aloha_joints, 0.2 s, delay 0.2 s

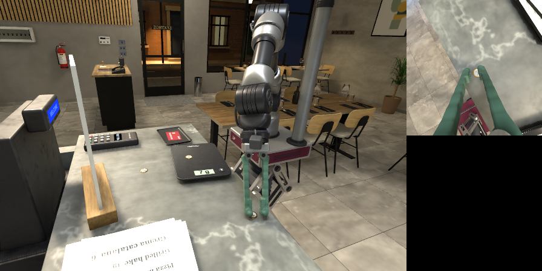R joints -49 35 2 94 18 30 146, 423 525 22, 11 41 -91, 94 -34 -4, 18. Torso joints 319. Camera 704 873 400, -34 -85 -41, -93 36 3
[-0.850, 0.603, 0.031, 1.637, 0.311, 0.515, 2.554, 0.19, 0.319]

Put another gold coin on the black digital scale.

[-0.813, 0.628, 0.041, 1.611, 0.319, 0.523, 2.518, 0.19, 0.319]
